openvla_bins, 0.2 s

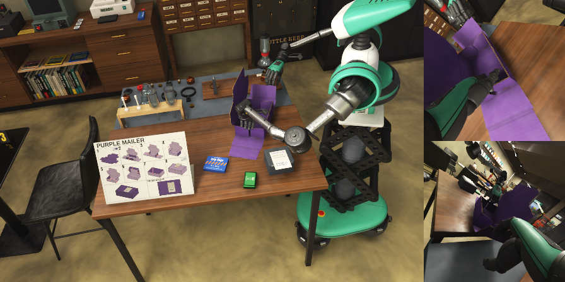R 372 -337 2049, -12 91 39, -57 26 -78, 56, tips 15 11 124, 21 82 125, 4 82 125, -13 85 122, -27 86 109. L 195 -39 1792, 3 87 49, -27 48 -83, 0, tips 64 -96 80, 23 -81 105, 5 -84 111, -13 -78 106, -32 -69 91. Base. Camera 2069, -12 -73 -67

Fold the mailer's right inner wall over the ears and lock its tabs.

107 138 109 125 122 122 162 128 128 128 128 129 128 128 129 127 128 128 128 128 128 128 128 128 128 128 128 128 0 128 128 128 128 128 128 128 128 128 128 128 128 128 128 128 128 128 128
